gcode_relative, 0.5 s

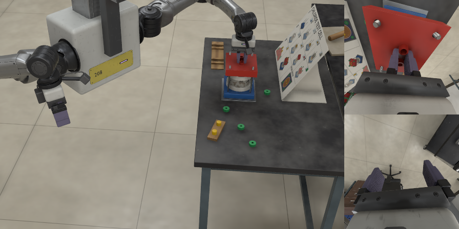R 334 -383 1180, 13 6 -99, 92 -37 10, 94. L 300 526 968, 0 0 -100, -76 -65 0, 17. Base. Camera 1418 -962 2088, -57 55 -61, 69 72 0

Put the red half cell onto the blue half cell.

T2 G91 G1 X0.1 Y-0.1 Z-8.2 A0.0 B0.0 C0.0 S8.8
